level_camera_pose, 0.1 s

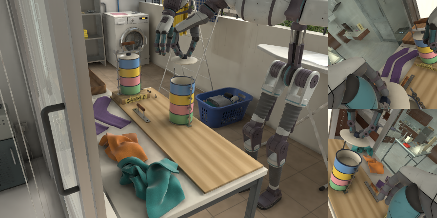R 8 337 1331, 0 100 -1, -49 -1 -87, 41, tips 21 28 153, 34 88 155, 9 89 154. L 90 285 1086, 0 100 0, 100 0 7, 12, tips 22 -41 153, 34 -74 155, 9 -73 154. Base. Camera 621, 0 45 89, 100 -1 0
R502584583500600499451499413041t500500500i500500500m500500500 L522571521500600500600500507012t500500500i500500500m500500500 B500500500

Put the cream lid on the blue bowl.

R502584583500600499451499413040t500501500i500501500 L522582524500600500600500509000t502484495i498509497m500506497
